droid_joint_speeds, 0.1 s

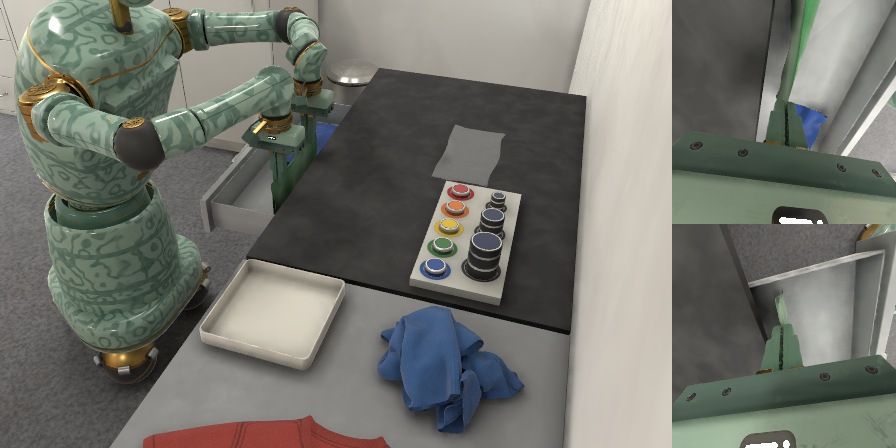R joints 121 24 -89 89 -123 116 -64, 608 -98 805, -1 -1 -100, -100 0 1, 2. L joints 118 22 -84 88 134 -121 18, 608 80 805, 0 0 -100, -100 0 0, 2. Torso joints 80. Base. Camera 1114 -1136 1553, -27 75 -61, 94 34 0

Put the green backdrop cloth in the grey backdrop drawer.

[-0.16, 0.11, 0.02, 0.33, -0.09, -0.13, 0.28, 1.00, -0.12, 0.11, -0.04, 0.33, -0.20, 0.14, 0.13, 1.00, 0.000, 0.000, 0.000, 0.00]
